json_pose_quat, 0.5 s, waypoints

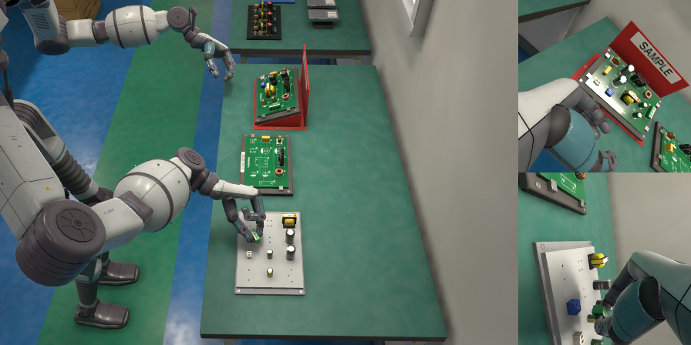R 634 -244 73, 36 -61 -70, 89 46 6, 0, tips 21 43 153, 24 72 155, 9 55 80. L 492 427 101, 27 -87 -41, -78 -45 44, 30, tips 21 -33 153, 30 -83 154, 6 -83 154. Base. Camera 670 -1013 1122, -2 69 -73, 100 4 1
{"right": {"position": [0.634, -0.244, 0.073], "rotation": [0.343, 0.491, 0.781, -0.176], "gripper": 0.000, "thumb": [0.021, 0.043, 0.153], "index": [0.024, 0.072, 0.155], "middle": [0.009, 0.055, 0.080]}, "left": {"position": [0.492, 0.427, 0.101], "rotation": [0.422, 0.779, -0.314, 0.342], "gripper": 0.030, "thumb": [0.021, -0.033, 0.153], "index": [0.030, -0.083, 0.154], "middle": [0.006, -0.083, 0.154]}, "base": [0.000, 0.000, 0.000]}

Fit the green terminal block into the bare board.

{"right": {"position": [0.642, -0.167, 0.073], "rotation": [0.368, 0.334, 0.862, -0.103], "thumb": [0.022, 0.052, 0.151], "index": [0.025, 0.063, 0.152], "middle": [0.009, 0.056, 0.078]}, "left": {"index": [0.030, -0.083, 0.155], "middle": [0.006, -0.084, 0.154]}}
